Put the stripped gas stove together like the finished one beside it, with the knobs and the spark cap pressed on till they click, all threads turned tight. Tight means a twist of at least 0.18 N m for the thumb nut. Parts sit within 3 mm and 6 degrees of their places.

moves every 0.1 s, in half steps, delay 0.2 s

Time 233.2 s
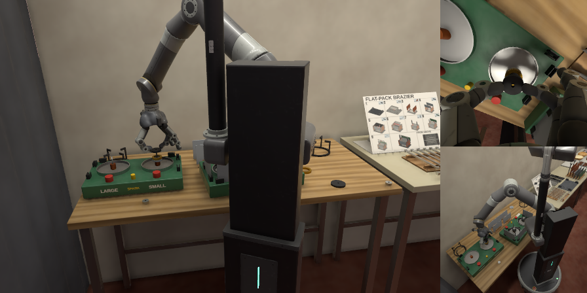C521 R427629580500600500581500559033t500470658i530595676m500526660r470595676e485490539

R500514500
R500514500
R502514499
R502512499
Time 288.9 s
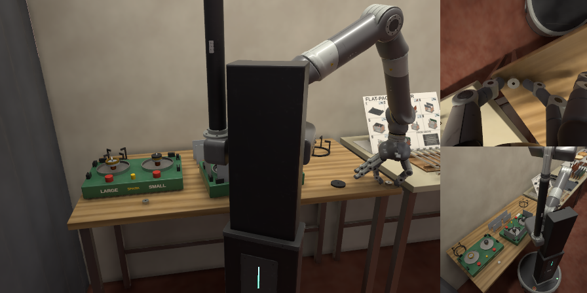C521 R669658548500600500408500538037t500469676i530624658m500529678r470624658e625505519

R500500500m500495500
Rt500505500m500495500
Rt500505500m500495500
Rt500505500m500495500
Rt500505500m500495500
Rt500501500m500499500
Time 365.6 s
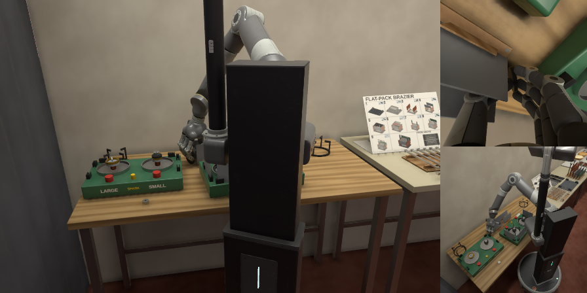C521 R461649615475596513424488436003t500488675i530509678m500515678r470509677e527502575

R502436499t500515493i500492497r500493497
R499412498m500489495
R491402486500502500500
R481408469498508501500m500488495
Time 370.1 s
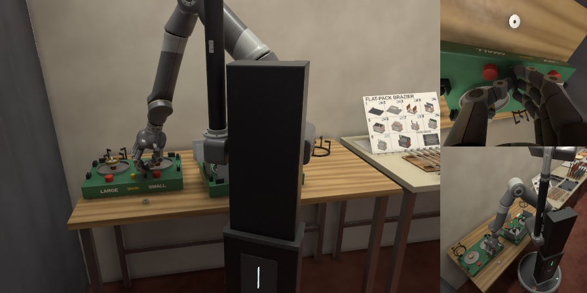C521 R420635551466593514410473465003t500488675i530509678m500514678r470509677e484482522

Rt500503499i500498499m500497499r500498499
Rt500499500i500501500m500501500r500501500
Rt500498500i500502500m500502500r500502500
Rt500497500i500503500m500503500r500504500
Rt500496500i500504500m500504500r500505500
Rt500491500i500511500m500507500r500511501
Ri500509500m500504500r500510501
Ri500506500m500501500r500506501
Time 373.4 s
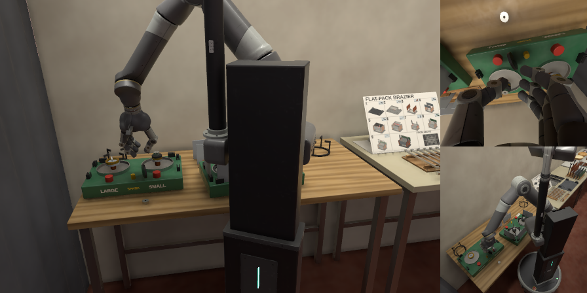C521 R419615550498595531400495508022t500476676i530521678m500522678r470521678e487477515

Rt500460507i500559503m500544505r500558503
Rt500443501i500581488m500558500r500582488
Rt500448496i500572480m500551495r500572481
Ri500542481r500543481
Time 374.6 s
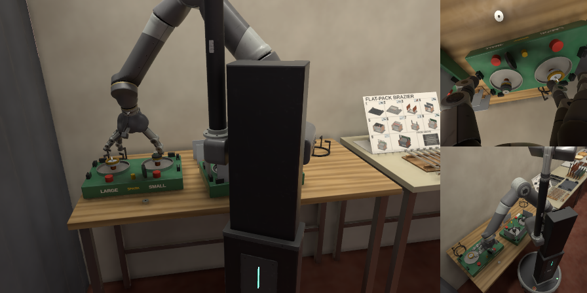C521 R417615549500593535402493519141t500417677i530624657m500580679r470625657e484478513

R485526493526554495500t500507500m500490500e437564494
R488526496525552492500t500507500m500489500e435574497
R488528496522552490500t500507500m500488500e437584501
R490528497521552488500t500507500m500489500e437594496
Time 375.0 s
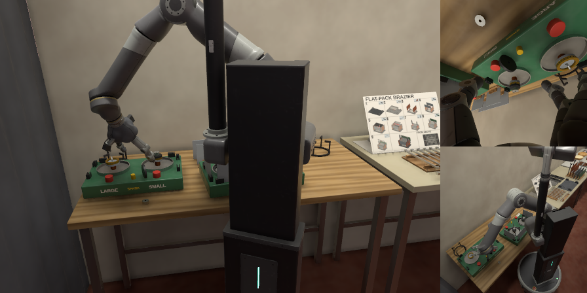C521 R413620548520586548416490554121t500425676i530624657m500569678r470625657e472489509

R494530500520552485500t500507500m500488500e439604487
R494530500518548485500t500508500m500488500e445606487
R496528499514538487500t500509500m500489500
R500522500508524491500t500509500m500495500
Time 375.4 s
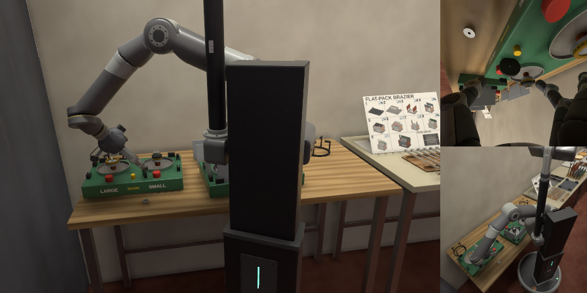C521 R412626547547575547443486581099t500433676i530624657m500555678r470625657e458510508

R502510499502510495500t500509500m500497500
Rt500509500
Rt500509500
Rt500501500m500494500r500499501
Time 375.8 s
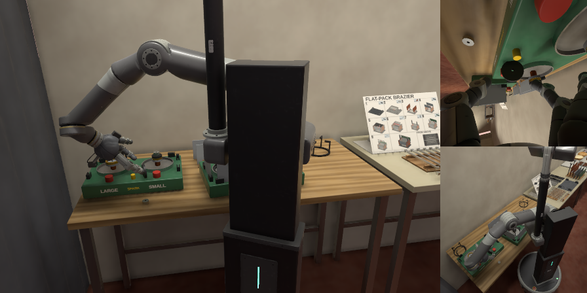C521 R412629547558569542455484588081t500443676i530624657m500548678r470625657e452525507

R503506503t500501500m500499500r500499500
R508518506t500505499m500492499r500499501
R514526510t500518498i500496504m500477495r500495504
R517530511t500501500i500501500m500501500r500501499
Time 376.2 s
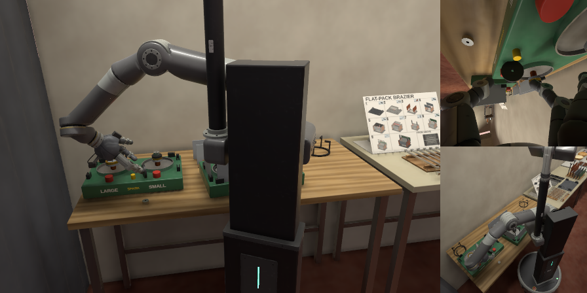C521 R413631548558569542455484588074t500447676i530624657m500544678r470623658e452525507

R515530512t500499500m500509501
R513526508t500495500m500515502
R511520507t500498500
R508516506
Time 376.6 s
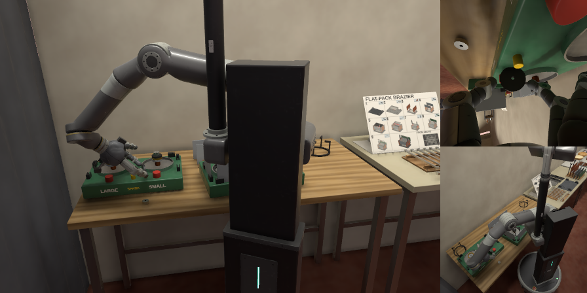C521 R415637550558569542455484588067t500452676i530624657m500542678r470624658e451527509

R504510505
hold
hold
hold
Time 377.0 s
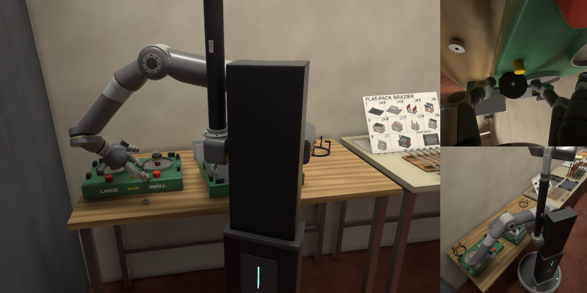C521 R417640551558569542455484588072t500451676i530625657m500546678r470624657e451528510

Rt500505500m500495500
R503498501
Rt500505500m500495500
Rt500505500m500495500
Rt500505500m500495500
Rt500505500m500495500
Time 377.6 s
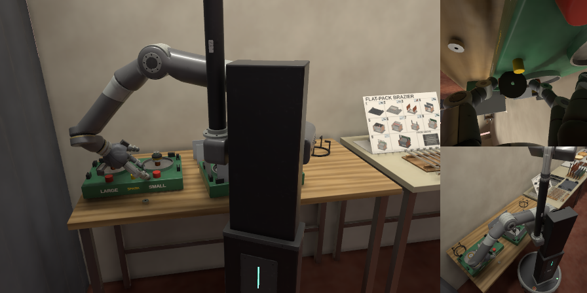C521 R417640551558569542455484588064t500455676i530625657m500542678r470624657e451528510

Rt500505500m500495500
Rt500505500m500495500
Rt500501500m500499500
Rt500505499i500499501m500492498r500498502
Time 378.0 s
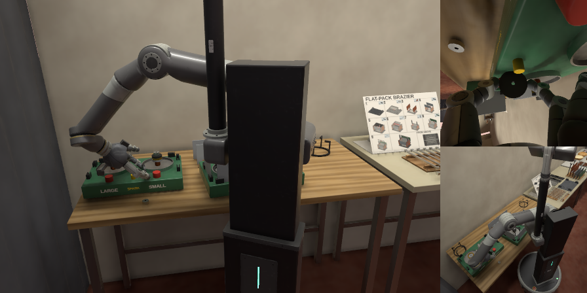C521 R417640551558569542455484588053t500460676i530625657m500537678r470624657e451528510

Rt500511498i500495504m500483496r500495504
Rt500516496i500493506m500475493r500493506
Ri500493506m500477493r500492506
Rt500517496i500492506m500476493r500492506
Ri500492506r500492506
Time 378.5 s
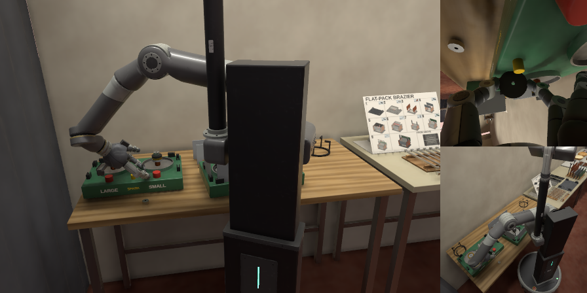C521 R417640551558569542455484588050t500461676i530621661m500534678r470620660e451528510

R500494500i500492506r500492505
R500488500i500492505r500492505
R502482499i500492505r500492505
R502482499i500495503r500492505
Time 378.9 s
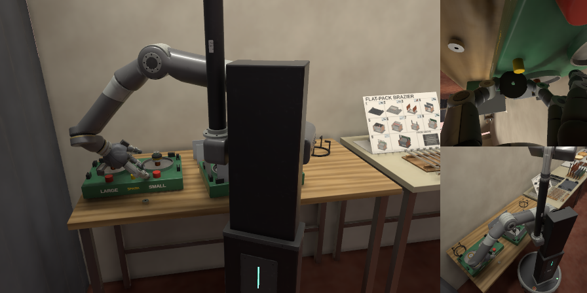C521 R417639551558569542455484588049t500462676i530612667m500534678r470611667e451528510

R499488498i500494503r500492504
Rr500491504
hold
Ri500495502r500496502
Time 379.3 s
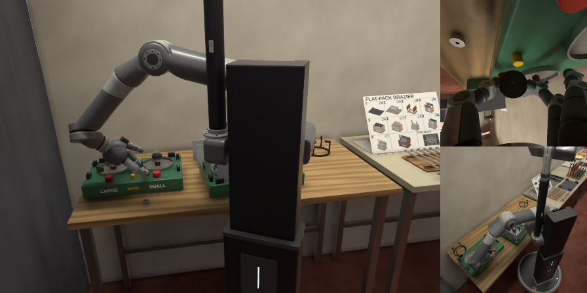C521 R417636551558570542455484588049t500462676i530603673m500534678r470600673e452525510

R501492502499500503500
R501480502496500506500i500495502
R499470503492498513500
R496466506489496523500
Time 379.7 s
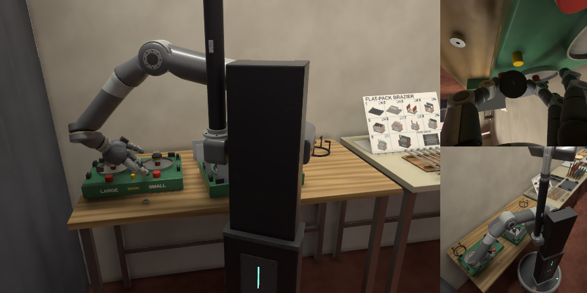C521 R417636551558570542455484588049t500462676i530598675m500534678r470595676e452525510

R492464507484496529500
R489466510483496529500
R482470515483496531500
R476472517483498531500
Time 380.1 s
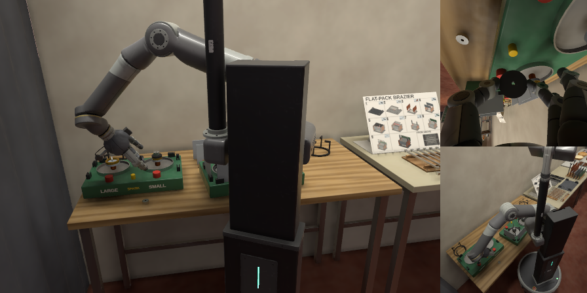C521 R415628552543583536455485588049t500462676i530595676m500534678r470595676e462506517

R471474520483498529500
R470478523481496530500
R468482524481496530500
R468486524483496529500
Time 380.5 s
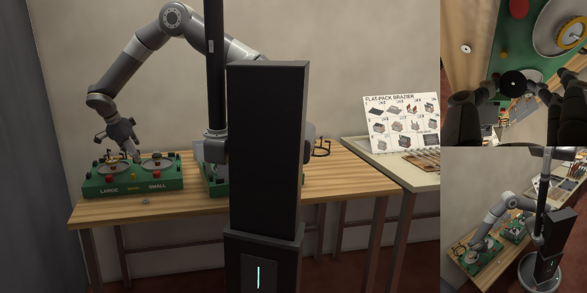C521 R410624556524593527456486589049t500462676i530595676m500534678r470595676e469498524

R466490524481496530500
R466492524481496530500
R465494527481496530500
R464496525481494530500
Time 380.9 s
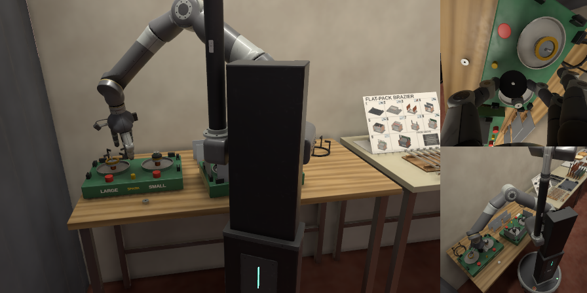C521 R401621561499599512456489589049t500462676i530595676m500534678r470595676e480493537

R464500525481494530500
R467504526481496530500
R467506526479496531500
R467508526479496531500
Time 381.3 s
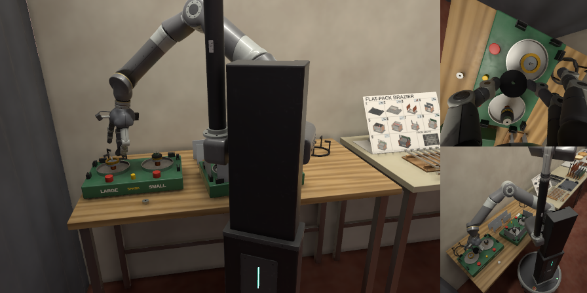C521 R393620566478597498455491589049t500462676i530595676m500534678r470595676e488497551

R468512524479496531500
R475514519479496531500
R482516517478496529500
R487516513478496529500
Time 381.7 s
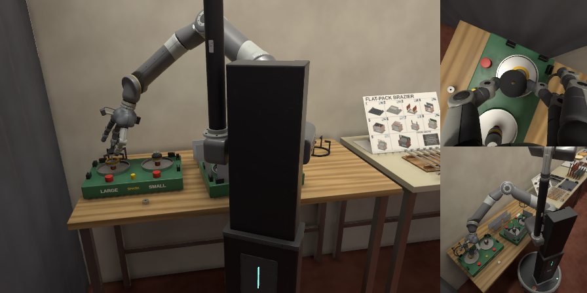C521 R386621571460590485454494588049t500462676i530595676m500534678r470595676e495505563

R491518510480496528500
R494520506482496523500
R499518503486498515500
R500510500
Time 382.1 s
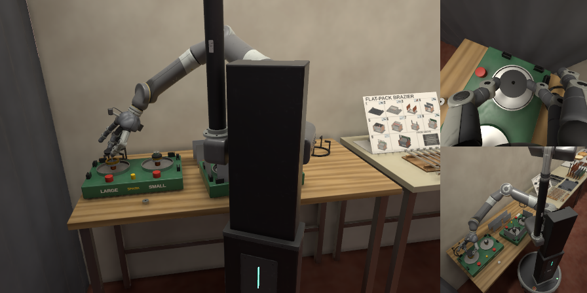C521 R382624573443577471452497588049t500462676i530595676m500534678r470595676e506522578

R500502500499500503500
hold
hold
R504504499
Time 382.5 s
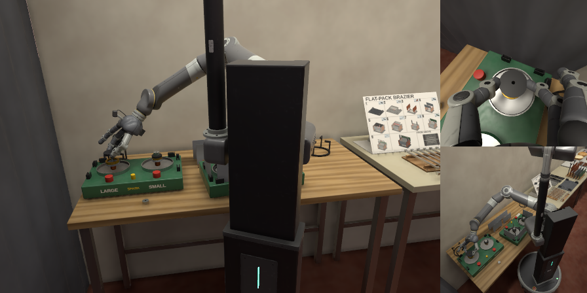C521 R381627574438571466451499587049t500462676i530595676m500534678r470595676e510530582

R506506498
R504508499
R503510501
R500510500
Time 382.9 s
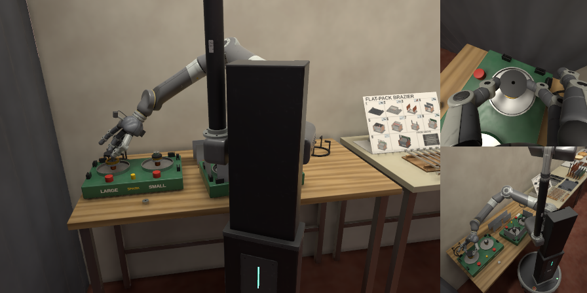C521 R382628574438571466451499587049t500462676i530595676m500534678r470595676e510531582

R500510500
R500512500
R502514499
R502514499
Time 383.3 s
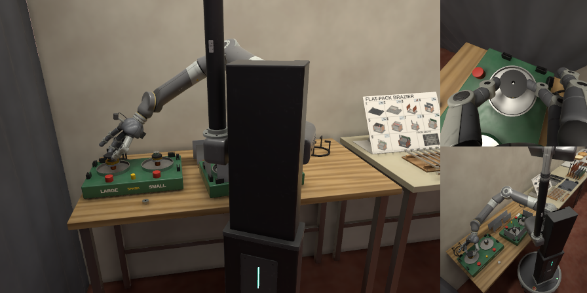C521 R382630574438571466451499587049t500462676i530595676m500534678r470595676e510532582

R502514499
R500510500
R500508500
hold
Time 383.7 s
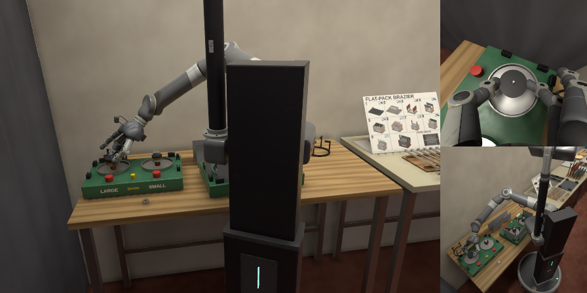C521 R382633574438571466451499587049t500462676i530595676m500534678r470595676e509535583

hold
hold
Rt500512497m500482496
Rt500504499m500494499
Rt500499500m500501500
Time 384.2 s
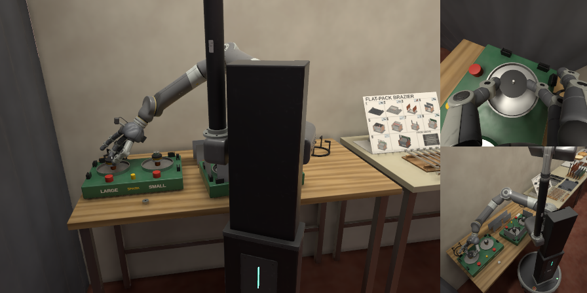C521 R382634574438571466451499587049t500462676i530595676m500534678r470595676e509535583

R500498500t500498500m500502500
R499488498t500497500m500503500
R501474497t500496500m500503500
R501456497501496497500t500494500i500514493m500506500r500514493
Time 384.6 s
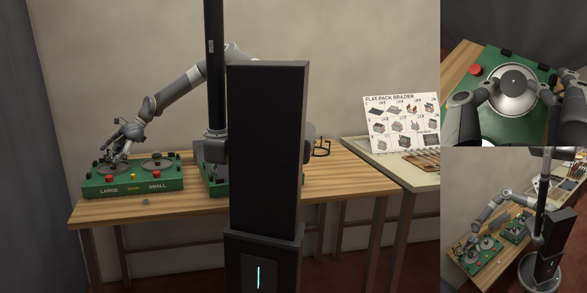C521 R382634574438571466451499587053t500461676i530595676m500537678r470595676e509535583

R505444496504490494500t500496500i500520489m500504500r500517491
R517448482507482489500i500522486m500503500r500521488e495454485
R530458464510476486500i500515489r500517488e494450481
R538470455510474486500i500511491r500512490e490446476
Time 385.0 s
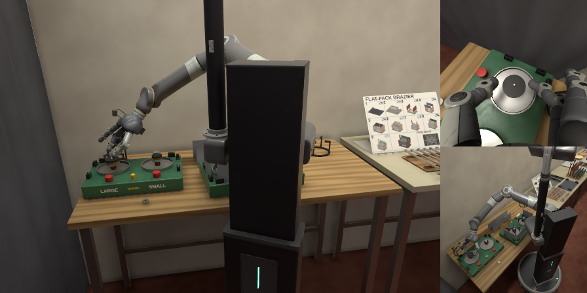C521 R384623572444575464445499583063t500456676i530613667m500542678r470611668e509526580

R542482450512474485500e489448474
R543490447512474485500i500504496r500505496
R543494447512474485500i500502498r500508493
R543500447514474485500
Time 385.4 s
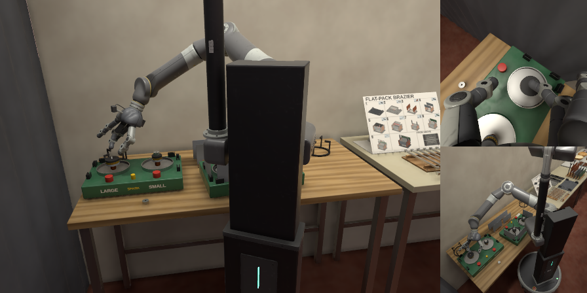C521 R393619561459583462430498571063t500456676i530623658m500542678r470619662e507514575

R543504447514474487500r500504496
R543508447515474488500i500501500
R544512449515474488500
R544516449515474488500
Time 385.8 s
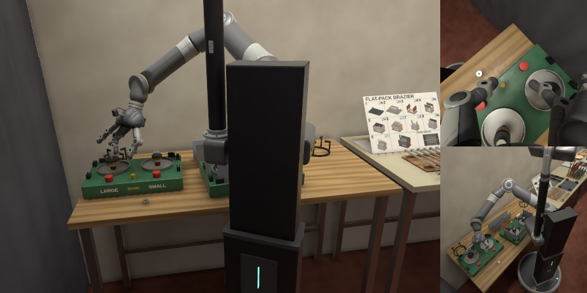C521 R401619551473589464419498558063t500456676i530624657m500542678r470625657e505507570

R541518448516474490500
R540524450516474490500
R539530453518474492500
R537536454519474494500
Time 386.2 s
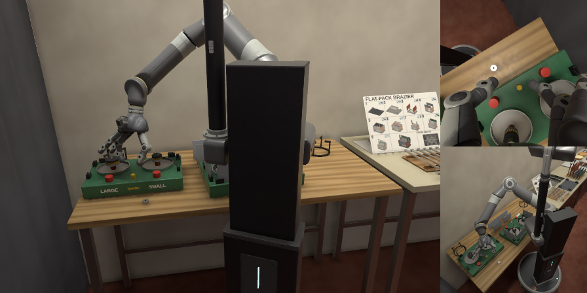C521 R411623540486595471409499541063t500456676i530625657m500542678r470625657e501500563

R534540457517474494500
R531546462517474494500
R527552468520476495500e456502464
R519558475520476497500e452510464
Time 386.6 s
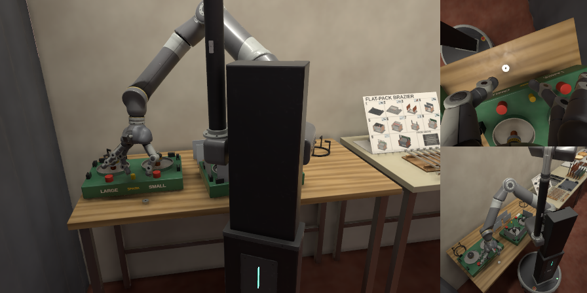C521 R419632530495598482402499522063t500456676i530625657m500542678r470625657e495496555

R514560480518476498500e448514461
R509550489515478499500e455512462
R504534494513484500500e466510469
R501516497508492499500e482504483
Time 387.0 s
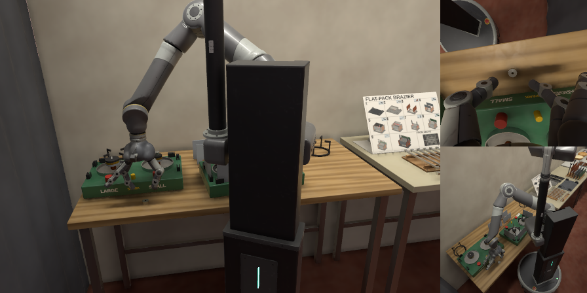C521 R423646525500600496400500501063t500456676i530625657m500542678r470625657e482499546

Re493500492
R501500502
hold
R500500500t500504500m500496500
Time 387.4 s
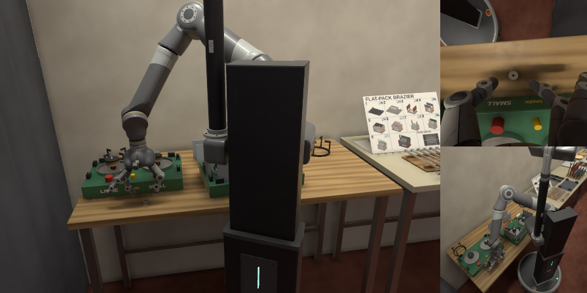C521 R423648525500600500400500498063t500456676i530625657m500542678r470625657e480500543

R499506498t500512500m500488500
R501512497
R502514499t500504499m500494499r500499501
R500514500t500516496i500497503m500477493r500495505
R500514500t500504499i500499500m500494499r500500501
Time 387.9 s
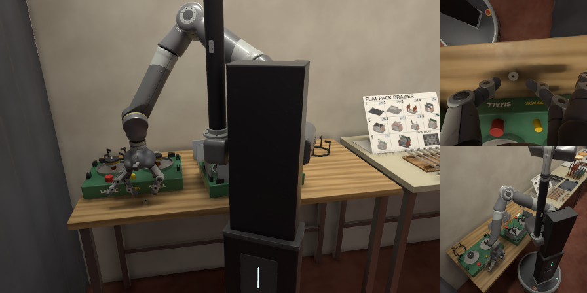C521 R423649525500600500400500498047t500463676i530625657m500533678r470625657e479501543

R500514500t500515496i500497502m500480494r500495504
R500514500t500497502i500502498m500510504r500502498
R500514500r500503497
R500514500m500513504r500503497
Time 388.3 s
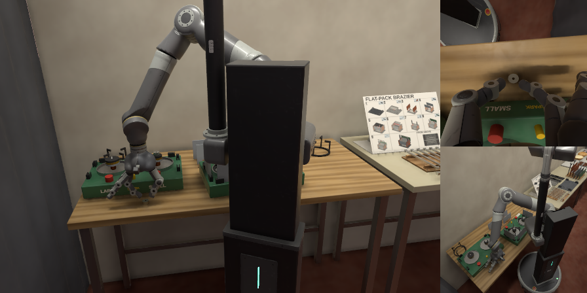C521 R423653525500600500400500498019t500474673i530622659m500517674r470620661e477503543

R502516499r500505496
R502516499
R500512500r500503497
R500506500r500504496
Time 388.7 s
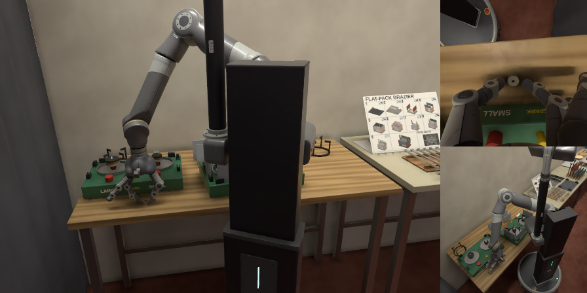C521 R423656525500600500400500498036t500469676i530625657m500529678r470619662e475505543

R500502500r500504496
Rr500505496
hold
Rt500504500m500496500
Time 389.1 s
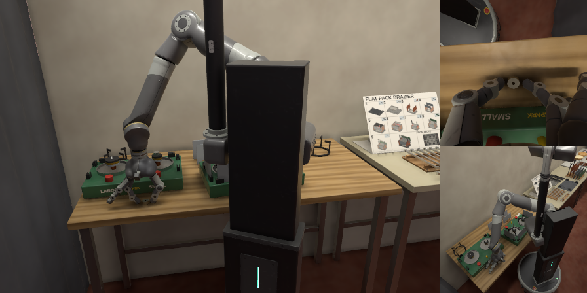C521 R423658525500600500400500498037t500469676i530625657m500529678r470620661e475506543

Rt500505500m500495500
Rm500495500
Rt500505500m500495500
Rt500505500m500495500
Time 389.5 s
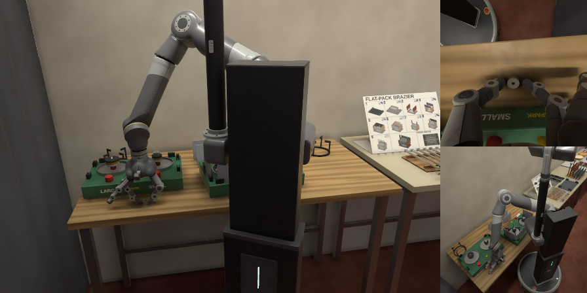C521 R423658525500600500400500498032t500471676i530625657m500527678r470625657e475506543

Rt500505500m500495500
Rt500505500m500495500
Rt500501499m500497499
Rt500505498i500496504m500491497r500497502
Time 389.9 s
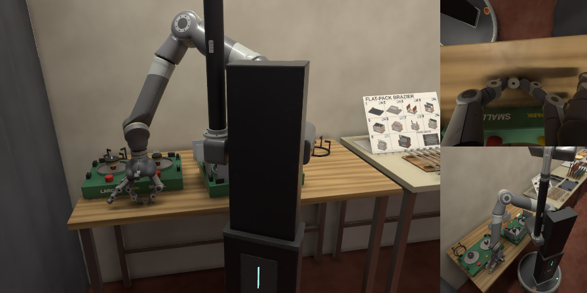C521 R423658525500600500400500498022t500477676i530625657m500521678r470625657e475506543

Rt500509496i500493506m500484494r500493506
Rt500511496i500493506m500483493r500493506
R500492500t500512496i500492506m500483493r500492506
R500482500500498500500i500492506r500492506
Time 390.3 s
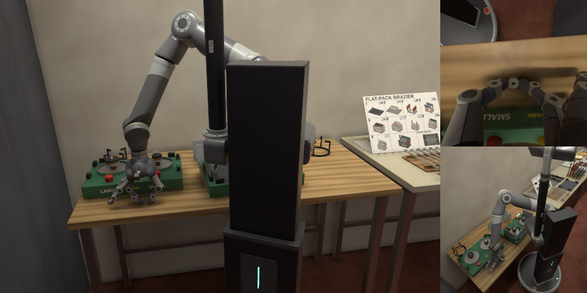C521 R423658525500600500400500498019t500477675i530621661m500520678r470621660e475506543

R500470500500486500500i500492506r500492506
R498458501500472500500i500492505r500492505
R496442506500468500500i500492505r500492505
R491430511500466500500i500492505r500492505
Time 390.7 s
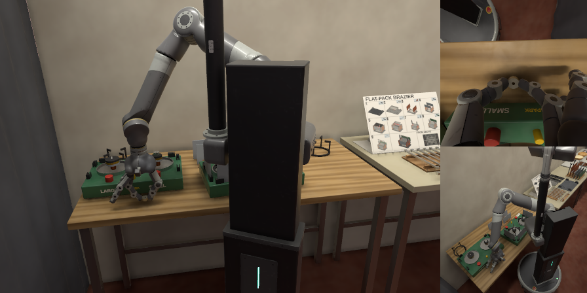C521 R423653525500600500400500490019t500478675i530612667m500519678r470612667e476504544

R485428518500466500500i500492505r500492505
R478432522499468498500
R472436529499468498500
R466442535498466501500
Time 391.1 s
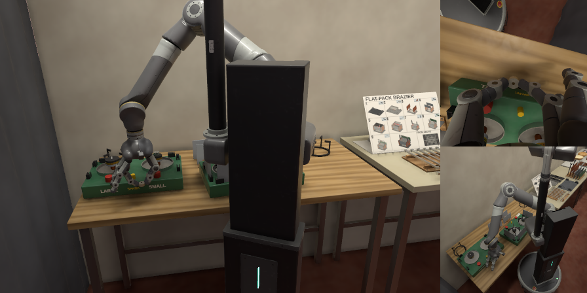C521 R421638528500600500406500465019t500478675i530602673m500519678r470602673e484497546

R464448542500466500500
R461454545500466500500
R455460547500466500500
R454468550500466500500
